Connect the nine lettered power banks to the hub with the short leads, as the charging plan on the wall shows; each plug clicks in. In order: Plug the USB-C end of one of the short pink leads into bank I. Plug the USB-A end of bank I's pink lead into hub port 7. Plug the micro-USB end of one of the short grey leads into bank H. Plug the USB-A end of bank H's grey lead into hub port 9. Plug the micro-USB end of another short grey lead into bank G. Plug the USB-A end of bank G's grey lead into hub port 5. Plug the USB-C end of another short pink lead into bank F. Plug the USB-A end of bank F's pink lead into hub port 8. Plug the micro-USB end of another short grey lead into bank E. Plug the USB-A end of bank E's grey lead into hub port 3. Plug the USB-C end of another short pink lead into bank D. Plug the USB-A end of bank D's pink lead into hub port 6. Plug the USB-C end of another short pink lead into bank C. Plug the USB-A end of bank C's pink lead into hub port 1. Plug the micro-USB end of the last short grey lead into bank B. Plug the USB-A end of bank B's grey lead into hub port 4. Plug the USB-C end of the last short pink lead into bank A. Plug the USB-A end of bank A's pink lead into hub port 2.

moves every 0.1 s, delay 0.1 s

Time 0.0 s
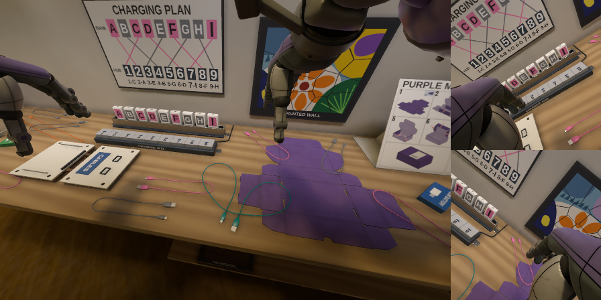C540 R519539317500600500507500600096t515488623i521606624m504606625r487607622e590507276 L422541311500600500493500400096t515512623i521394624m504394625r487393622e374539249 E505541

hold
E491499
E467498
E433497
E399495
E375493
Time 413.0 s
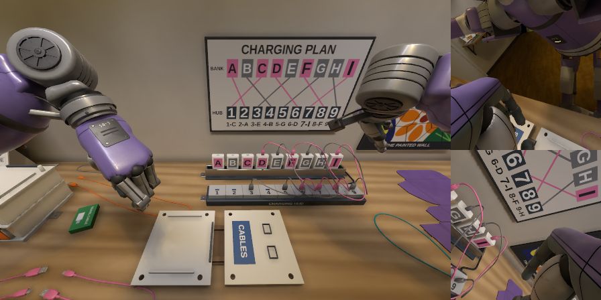C532 R588551335560580494523490597013t515527624i516567626m506543574r490540566e608514262 L458557295501600501418500557012t517472607i518434608m506456574r490460566e388536270 E500533

L510505486500530500500e518501519
L509505485500530500500e520502519
L509506485499530500500e520504518
L510506485500531500500e520500517
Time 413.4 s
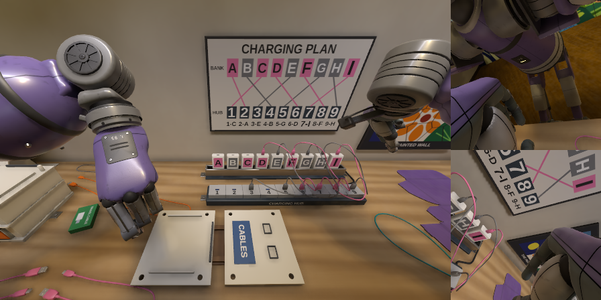C532 R593550334560580492526490596013t515527624i516567626m506543574r490540566e610516260 L463559288500600500455500589012t517472607i518434608m506456574r490460566e396537278 E500533

R500500500 L510506485500530501500e519489515
L510505486500530501500e517483513
L509505486500529500500e519481512
L508505488500525500500e516480509
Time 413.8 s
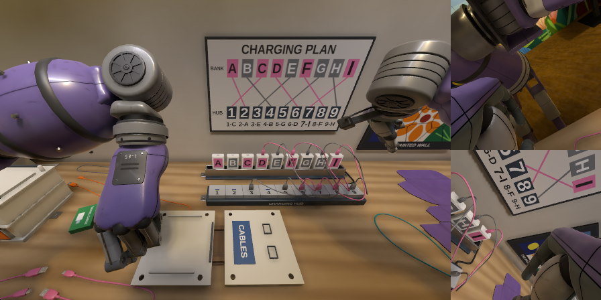C532 R593550334560580492526490596013t515527624i516567626m506543574r490540566e610515260 L467562282500600500497500600012t517472607i518434608m506456574r490460566e404534284 E500533

L506503491500518500500e513481506
L503501495500510500500e508487503
L501500498
hold
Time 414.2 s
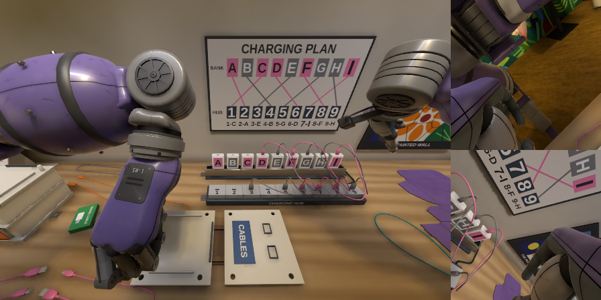C532 R592549334560580492526490596013t515527624i516567626m506543574r490540566e610516260 L469563279500600500520500598012t517472607i518434608m506456574r490460566e409527287 E500533

hold
hold
B500504500
B500509500
B500515500
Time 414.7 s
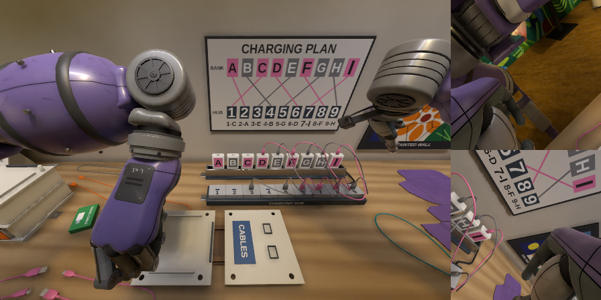C532 R592550334560580492526490596013t515527624i516567626m506543574r490540566e610515260 L469563279500600500520500598012t517472607i518434608m506456574r490460566e409527287 E500533

B500520500
B500525500
B500530501
B499533501
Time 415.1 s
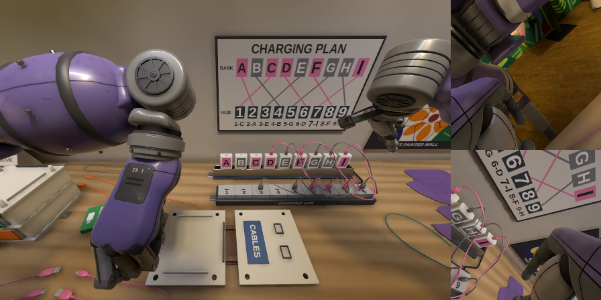C532 R592549334560580492526490596013t515527624i516567626m506543574r490540566e611516260 L469563279500600500520500598012t517472607i518434608m506456574r490460566e410527287 E500533

B499536500
B500538500
B500538500
B500538501
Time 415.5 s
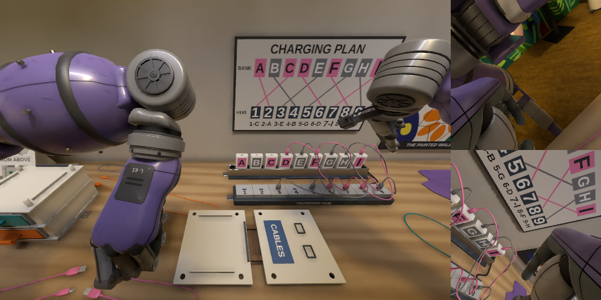C532 R592549334560580492526490596013t515527624i516567626m506543574r490540566e610516260 L469563279500600500520500598012t517472607i518434608m506456574r490460566e409527287 E500533

B500537501
L500500499 B500536500
B499532500
B499529500
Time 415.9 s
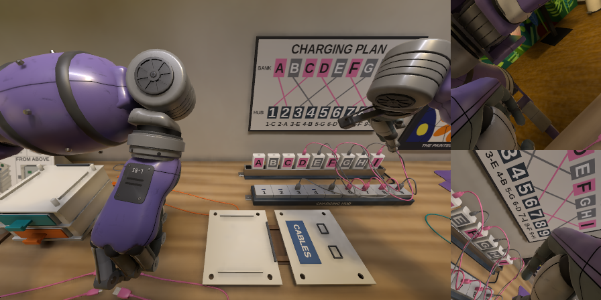C532 R593549334560580492526490596013t515527624i516567626m506543574r490540566e612515260 L469563279500600500520500598012t517472607i518434608m506456574r490460566e411527287 E500533

B500524501
B500519500
B500514500
B500508500
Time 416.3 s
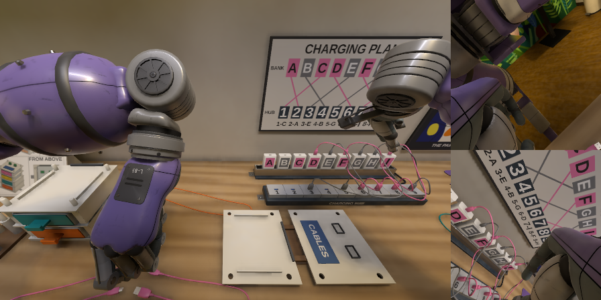C532 R593549333560579492526490596013t515527624i516567626m506543574r490540566e611515260 L469563279500600500520500598012t517472607i518434608m506456574r490460566e410527287 E500533

hold
hold
hold
L500510500499500497500
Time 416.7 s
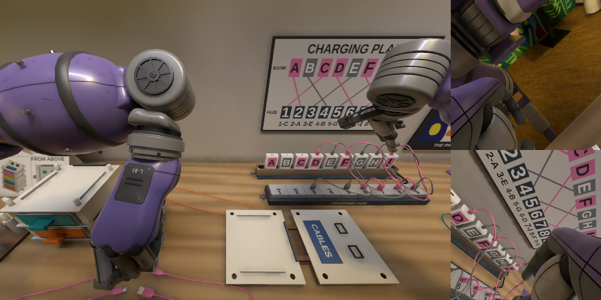C532 R593549334560580492526490596013t515527624i516567626m506543574r490540566e610515260 L469563279500600500520500598012t517472607i518434608m506456574r490460566e409527287 E500533

L499523500499500494500
L499539500498500490500
L500550501497500486500e481534488
L500555501496500485500e480534485
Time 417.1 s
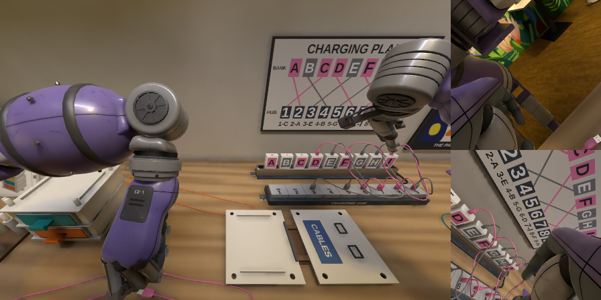C532 R593549334560580492526490596013t515527624i516567626m506543574r490540566e610515260 L470574279511599498520500598012t517472607i518434608m506456574r490460566e405534285 E500533

L499554500497500485500
L498549500498500487500
L498542500498500489500
L499530500499500492500
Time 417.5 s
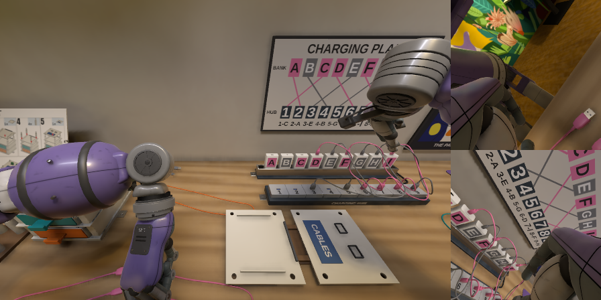C532 R593549334560580492526490596013t515527624i516567626m506543574r490540566e610515260 L470596279530595494520500598012t517472607i518434608m506456574r490460566e398548279 E500533

L500520500499500494500
L500510500
hold
hold
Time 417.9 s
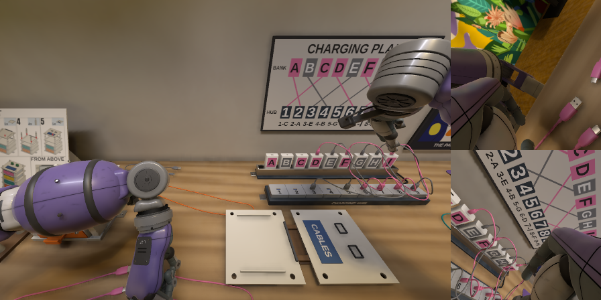C532 R593549334560580492526490596013t515527624i516567626m506543574r490540566e610515260 L470603279537593492520501598012t517472607i518434608m506456574r490460566e396554275 E500533

hold
hold
hold
L499500501
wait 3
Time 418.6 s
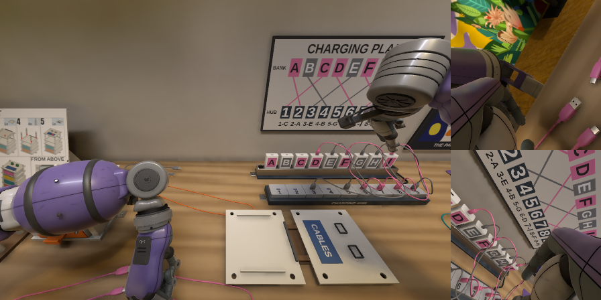C532 R593549334560580492526490596013t515527624i516567626m506543574r490540566e610515260 L470603279536593492520500598012t517472607i518434608m506456574r490460566e396553275 E500533

L496501500
L490504501
L483507501e489497490
L478509502e486496487
L476510502501499500500
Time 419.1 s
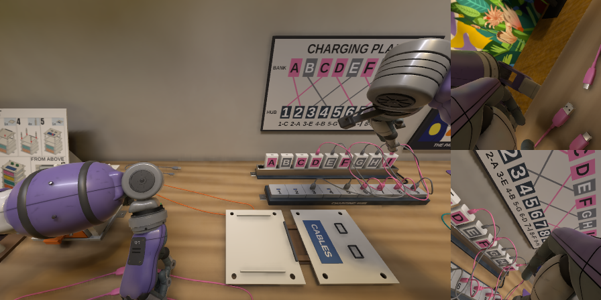C532 R593549334560580492526490596013t515527624i516567626m506543574r490540566e610515260 L466604279537593492520500598012t517472607i518434608m506456574r490460566e394553273 E500533

L478511502
L484512502
L491512501
L497510500
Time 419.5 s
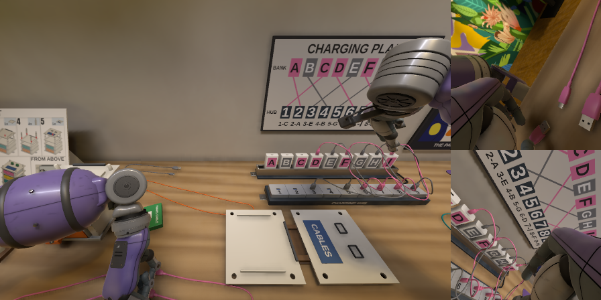C532 R593549334560580492526490596013t515527624i516567626m506543574r490540566e610515260 L457609280537593493519499598012t517472607i518434608m506456574r490460566e389553268 E500533

L499507500500500500500
hold
L500501500
hold
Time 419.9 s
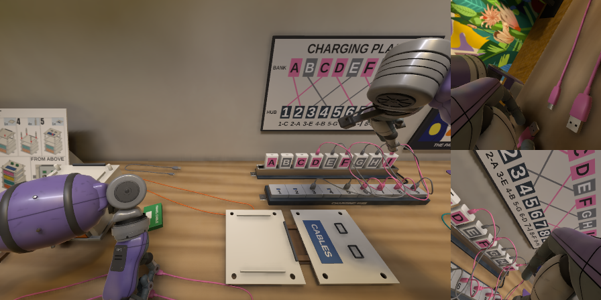C532 R593549334560580492526490596013t515527624i516567626m506543574r490540566e610515260 L456612280537593493519500598012t517472607i518434608m506456574r490460566e389554267 E500533

hold
L500501497499501500500t500499499i500501499
L500501494t500496498i500504498m500500499r500500498
L499505494500501500500t500499500i500501500m499500500r500500499
L499507496t501496499i501504499m500500499r500500498
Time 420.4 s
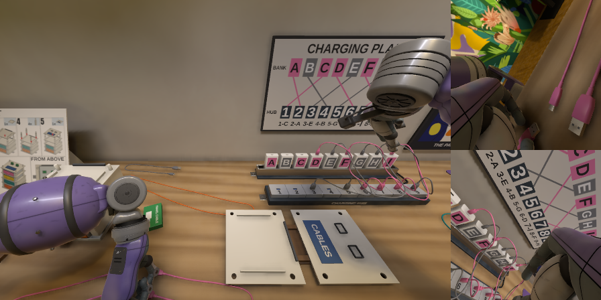C532 R593549334560580492526490596013t515527624i516567626m506543574r490540566e610515260 L456612279537593492520500598009t517470605i518436607m506456574r490460566e389554267 E500533

L500506498t501494498i501506498m500500497r500500497
L500505499t501493498
Lt502493498i501506498m500500497r500500497
Lt501494498m500500497r500500497
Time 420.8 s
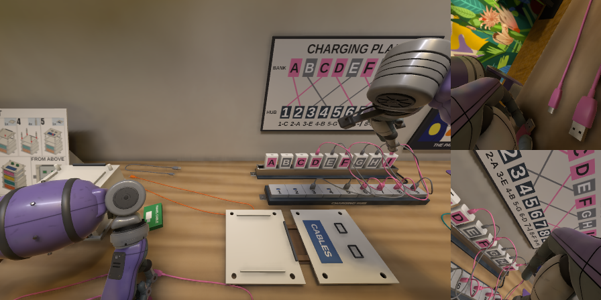C532 R592549334560580492526490596013t515527624i516567626m506543574r490540566e610516260 L456613278537593493520500598004t517467605i518439605m506457571r490460563e388555266 E500533

Li501506499m500500497
Lt501494498i501507499m500500497r500500497
Lt501493498m500500497r500499497
Lm500500497
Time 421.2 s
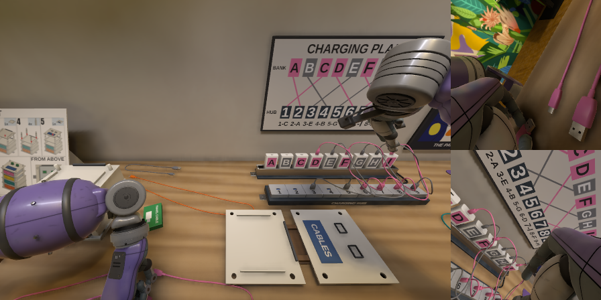C532 R592549334560580492526490596013t515527624i516567626m506543574r490540566e610515260 L456613278537593492520500598004t517466605i518439606m506456567r490460559e388555266 E500533

hold
L500504501t501492497i501508498m500499497r500499498
L500502501
L500499501
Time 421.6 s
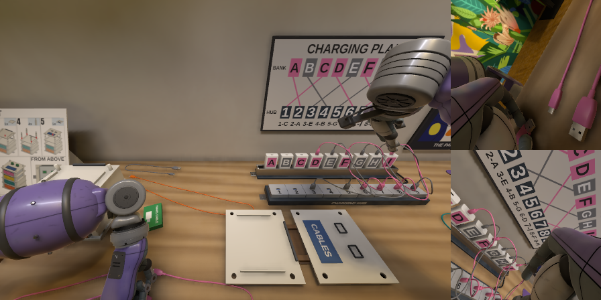C532 R593549334560580492526490596013t515527624i516567626m506543574r490540566e610515260 L456613278537593492520500598004t517466605i518439606m506456564r490458557e388555266 E500533

L500492501
L501482501
L501467501t501494497i501506498m500499499r500499500e497485501
L501453501500499499500t501496498i501503499e496479501
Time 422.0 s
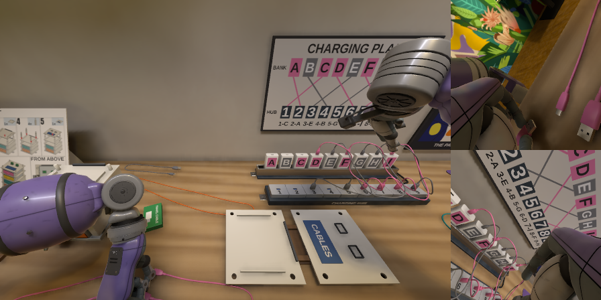C532 R593549334560580492526490596013t515527624i516567626m506543574r490540566e610515260 L456608278537593492520500598004t517466606i518440607m506455563r490458556e388554266 E500533

L504443504499497497500i501504498e496477501
L508440507499494493500t501494498i501505498e498479501
L511437511499492490500t501493497i501506497e496480499
L512439512499490488500e499482500
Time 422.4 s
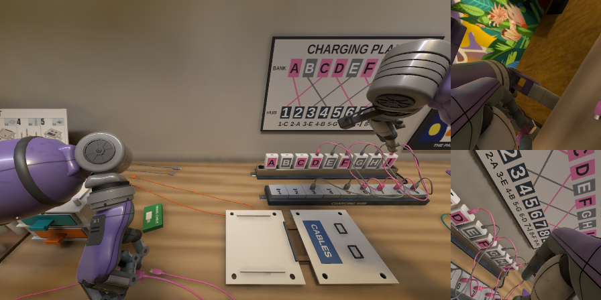C532 R593550334560580492526490596013t515527624i516567626m506543574r490540566e610515260 L459585280543590495514499599005t518466606i519440607m506454562r490457556e386545266 E500533

L514438514498489487500t501492496i501507497e500483501
L514439514498489487500t501491495i501508496e501483502
L515439513499489487500e502483503
L515440513500489487500t501490495i502509496e502486503
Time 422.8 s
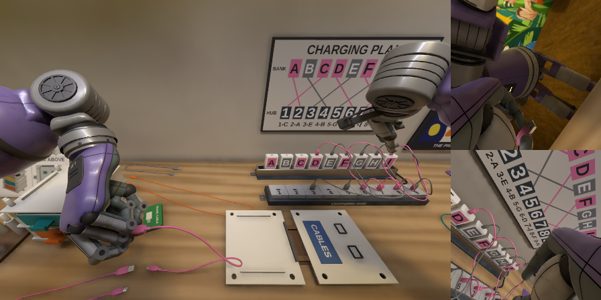C532 R593550334560580492526490596013t515527624i516567626m506543574r490540566e610516260 L465560286558582501500499600004t518466606i518440607m506454562r490457556e386538266 E500533

L515437513501489487500i502509496e504485505
L515438513502489487500e504484504
L515439513502489487500e505483505
L515440513502489487500e507482505
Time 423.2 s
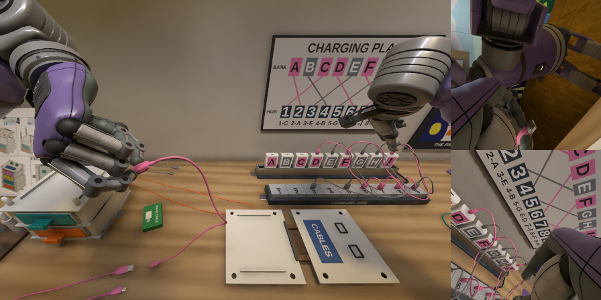C532 R593549334560580492526490596013t515527624i516567626m506543574r490540566e610516260 L471533291570570513484499599004t518466606i519440607m506454562r490457556e387531268 E500533

L518444516503488487500e511491512
L525451521504487486500e515500517
L532457527505485485500e518499519
L537466532506484485500e517496516
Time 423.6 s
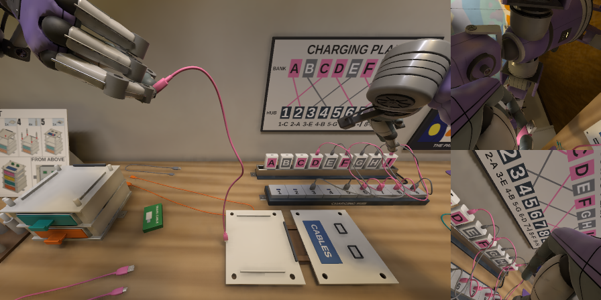C532 R592549334560580492526490596013t515527624i516567626m506543574r490540566e610515260 L480511299578556528467499594004t518466606i519440607m506454562r490457556e392526273 E500533

L541469534507483485500e517491514
L543472536508483485500e516491512
L544472537509482486500
L545471537510482486500
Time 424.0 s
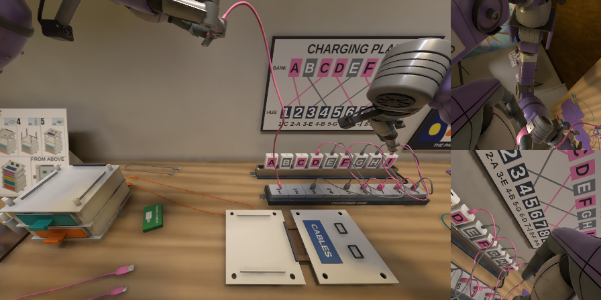C532 R593549334560580492526490596013t515527624i516567626m506543574r490540566e610515260 L497497314578536551446499584004t518466606i519440608m506454562r490457556e400523279 E500533

L545472536511482487500
L544473536512483488500e525482511
L540475533511484489500e524479508
L529481525508488492500
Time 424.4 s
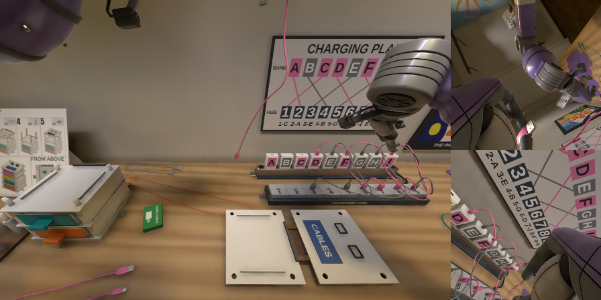C532 R593549334560580492526490596013t515527624i516567626m506543574r490540566e610516260 L515484330568515572427499569004t518466606i519440608m506454562r490457556e410517285 E500533

L519489515506492494500
L508496507
L502500503
Lt500493497i500506497
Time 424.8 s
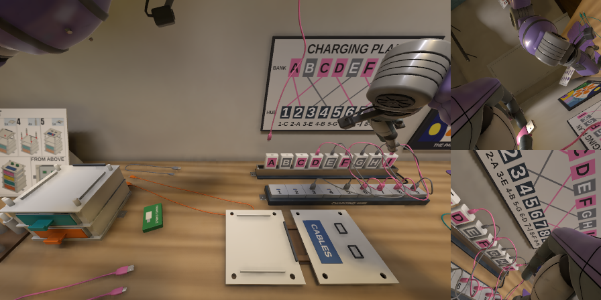C532 R592549334560580492526490596013t515527624i516567626m506543574r490540566e610515260 L521480335561505579421500562004t518466606i519440608m506454562r490457556e416512287 E500533

Lt500496498i500504498
Lm500501501
hold
L500501500
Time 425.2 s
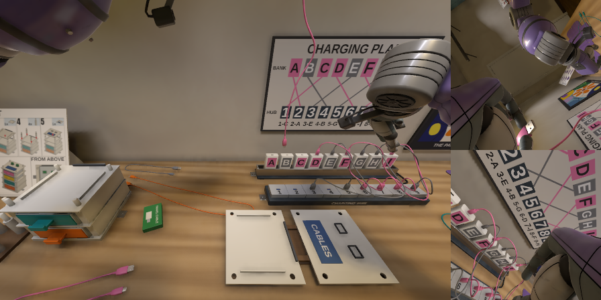C532 R593549334560580492526490596013t515527624i516567626m506543574r490540566e610515260 L521480336561505579421500561004t517467606i518440608m506455563r490457556e416512287 E500533

hold
L500501501
hold
hold
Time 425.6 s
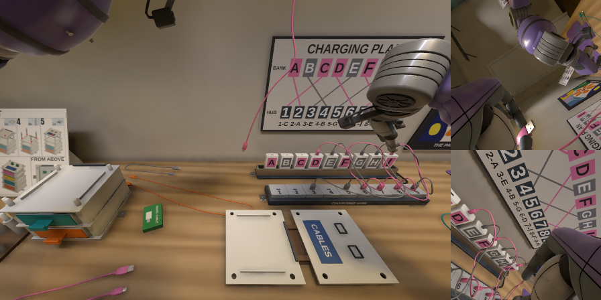C532 R593549334560580492526490596013t515527624i516567626m506543574r490540566e610516260 L521480336561505579421500561004t517467606i518440608m506455563r490457556e416513287 E500533

hold
hold
hold
hold
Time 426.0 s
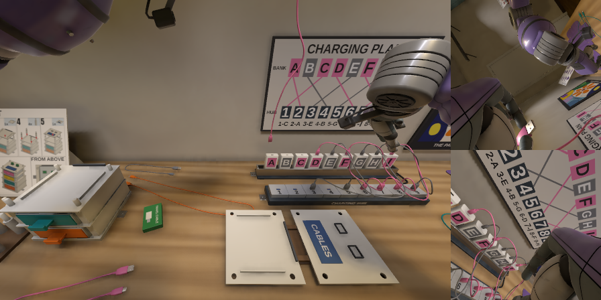C532 R593549334560580492526490596013t515527624i516567626m506543574r490540566e610515260 L521480336561505579421500561004t517467606i518440608m506455563r490457556e416513287 E500533

hold
hold
hold
hold
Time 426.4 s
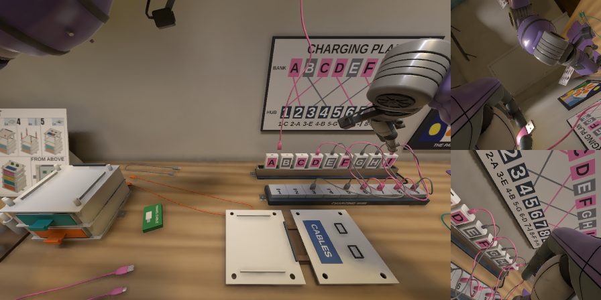C532 R593549334560580492526490596013t515527624i516567626m506543574r490540566e610515260 L521480336561505579421500561004t517467606i518440608m506455563r490457556e416513287 E500533

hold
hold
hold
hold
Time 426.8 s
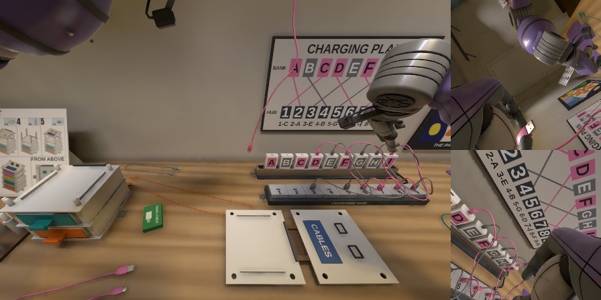C532 R593549334560580492526490596013t515527624i516567626m506543574r490540566e610515260 L521480336561505579421500561004t517467606i518440608m506455563r490457556e416513287 E500533

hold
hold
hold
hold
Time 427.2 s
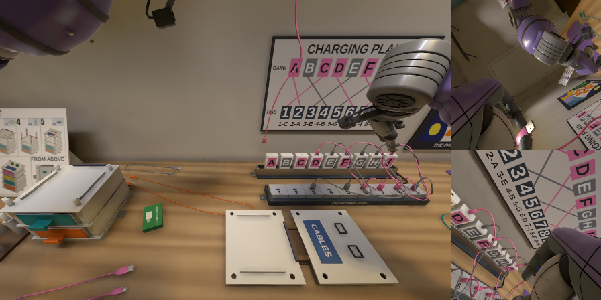C532 R593549334560580492526490596013t515527624i516567626m506543574r490540566e610515260 L521480336561505579421500561004t517467606i518440608m506455563r490457556e416513287 E500533

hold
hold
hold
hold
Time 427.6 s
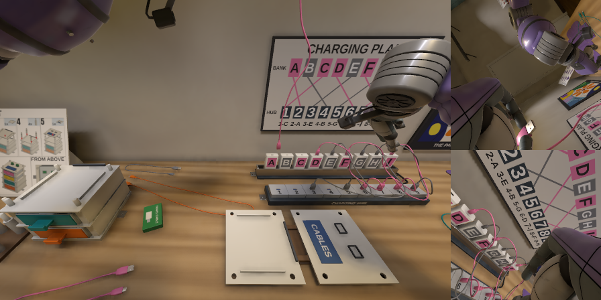C532 R593549334560580492526490596013t515527624i516567626m506543574r490540566e610515260 L521480336561505579421500561004t517467606i518440608m506455563r490457556e416513287 E500533

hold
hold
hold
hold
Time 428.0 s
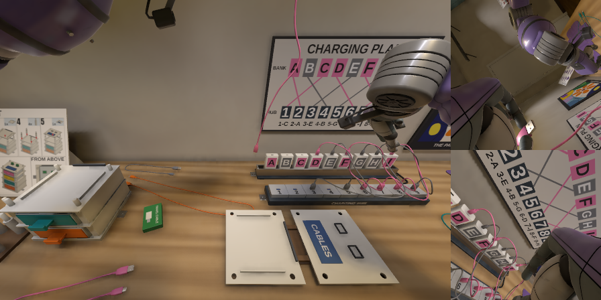C532 R593549334560580492526490596013t515527624i516567626m506543574r490540566e610515260 L521480336561505579421500561004t517467606i518440608m506455563r490457556e416513287 E500533

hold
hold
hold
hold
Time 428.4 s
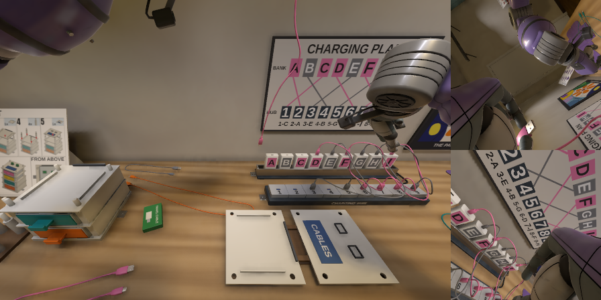C532 R593549334560580492526490596013t515527624i516567626m506543574r490540566e610515260 L521480336561505579421500561004t517467606i518440608m506455563r490457556e416513287 E500533

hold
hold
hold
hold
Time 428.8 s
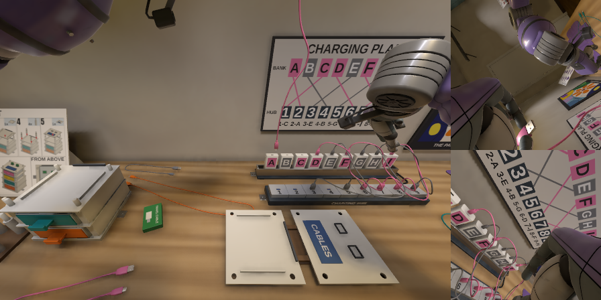C532 R593549334560580492526490596013t515527624i516567626m506543574r490540566e610515260 L521480336561505579421500561004t517467606i518440608m506455563r490457556e416513287 E500533

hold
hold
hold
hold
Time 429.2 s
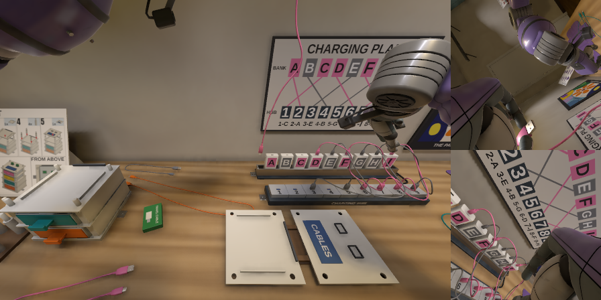C532 R593549334560580492526490596013t515527624i516567626m506543574r490540566e610515260 L521480336561505579421500561004t517467606i518440608m506455563r490457556e416513287 E500533

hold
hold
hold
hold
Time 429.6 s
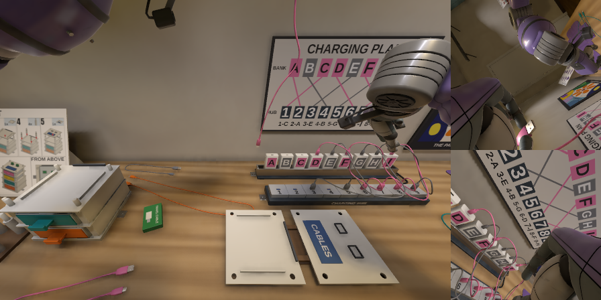C532 R593549334560580492526490596013t515527624i516567626m506543574r490540566e610515260 L521480336561505579421500561004t517467606i518440608m506455563r490457556e416513287 E500533

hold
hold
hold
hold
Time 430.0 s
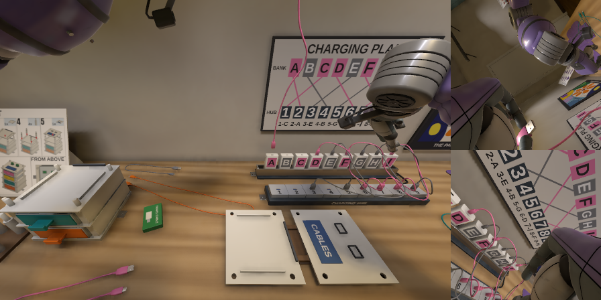C532 R593549334560580492526490596013t515527624i516567626m506543574r490540566e610515260 L521480336561505579421500561004t517467606i518440608m506455563r490457556e416513287 E500533

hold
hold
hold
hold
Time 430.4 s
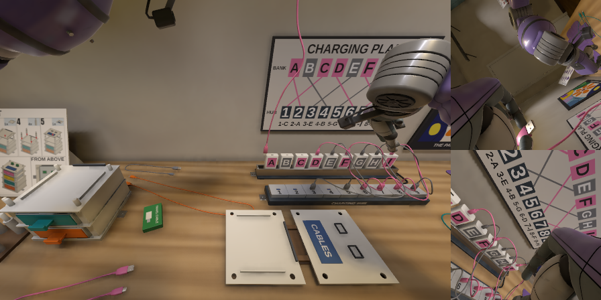C532 R593549334560580492526490596013t515527624i516567626m506543574r490540566e610515260 L521480336561505579421500561004t517467606i518440608m506455563r490457556e416513287 E500533

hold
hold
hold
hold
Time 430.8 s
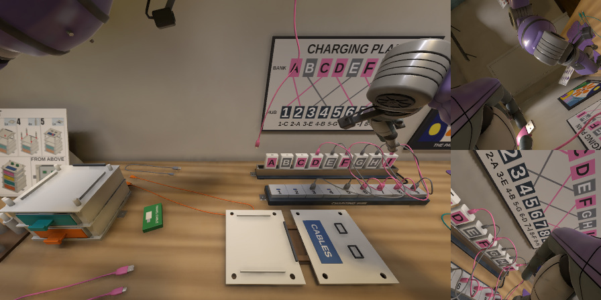C532 R593549334560580492526490596013t515527624i516567626m506543574r490540566e610515260 L521480336561505579421500561004t517467606i518440608m506455563r490457556e416513287 E500533

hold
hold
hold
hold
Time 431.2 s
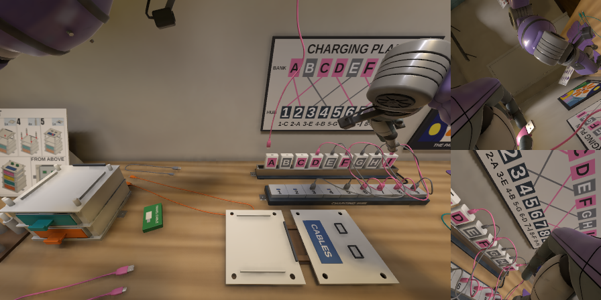C532 R593549334560580492526490596013t515527624i516567626m506543574r490540566e610515260 L521480336561505579421500561004t517467606i518440608m506455563r490457556e416513287 E500533

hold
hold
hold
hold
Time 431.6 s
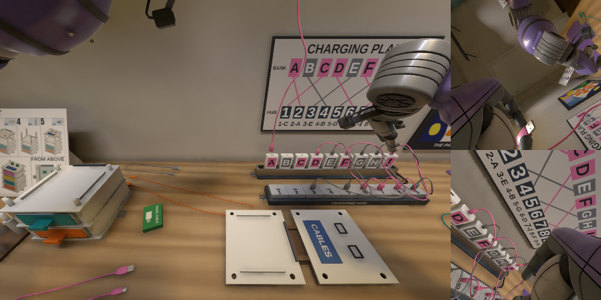C532 R593549334560580492526490596013t515527624i516567626m506543574r490540566e610515260 L521480336561505579421500561004t517467606i518440608m506455563r490457556e416513287 E500533

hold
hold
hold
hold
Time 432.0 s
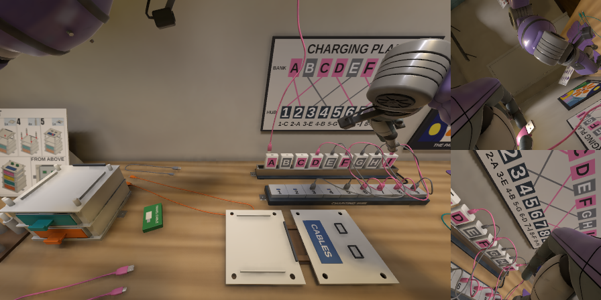C532 R593549334560580492526490596013t515527624i516567626m506543574r490540566e610515260 L521480336561505579421500561004t517467606i518440608m506455563r490457556e416513287 E500533

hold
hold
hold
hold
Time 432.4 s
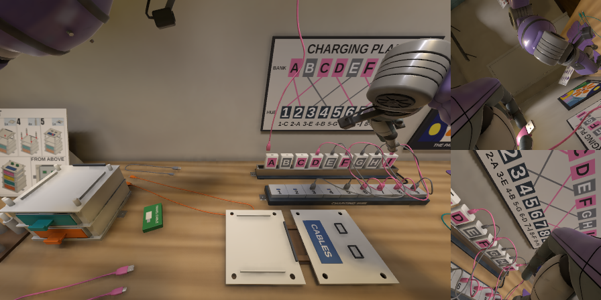C532 R593549334560580492526490596013t515527624i516567626m506543574r490540566e610515260 L521480336561505579421500561004t517467606i518440608m506455563r490457556e416513287 E500533

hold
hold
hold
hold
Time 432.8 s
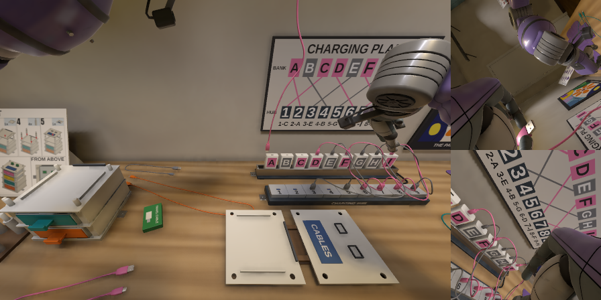C532 R593549334560580492526490596013t515527624i516567626m506543574r490540566e610515260 L521480336561505579421500561004t517467606i518440608m506455563r490457556e416513287 E500533

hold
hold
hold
R489501498500500499500
